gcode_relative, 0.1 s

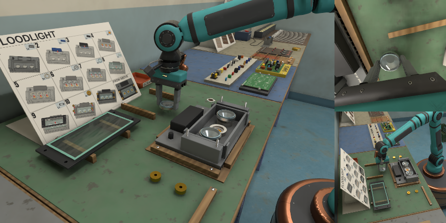R 622 430 37, 0 0 -100, 95 31 0, 55. Camera 86 911 388, 66 -59 -47, -65 -76 4

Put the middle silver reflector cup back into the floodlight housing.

G91 G1 X-2.9 Y-0.3 Z18.0 A0.0 B0.0 C0.0 S50.5
